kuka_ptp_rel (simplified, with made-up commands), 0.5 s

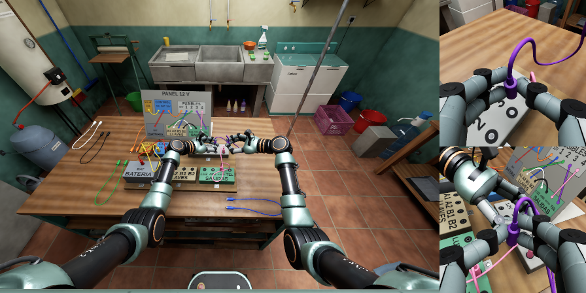R joints 21 -1 83 57 -70 19, 638 -44 206, 46 80 -39, 89 -44 13, 5, tips 0 -12 145, 12 9 146, -12 11 147. L joints 31 -5 58 53 -53 16, 706 24 132, 56 -70 -44, -80 -60 -5, 6, tips 0 11 145, 12 -11 146, -12 -13 146. Torso joints 836. Base. Head 0 48. Camera 134 0 746, 67 0 -74, 0 -100 0

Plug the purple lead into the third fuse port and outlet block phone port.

R: PTP_REL {A1 0.05, A2 -0.02, A3 -0.08, A4 -0.02, A5 0.01, A6 -0.01}
R: GRIP(0.0)
L: PTP_REL {A1 0.06, A2 0.02, A3 -0.12, A4 0.05, A5 0.02, A6 -0.04}
L: GRIP(0.0)
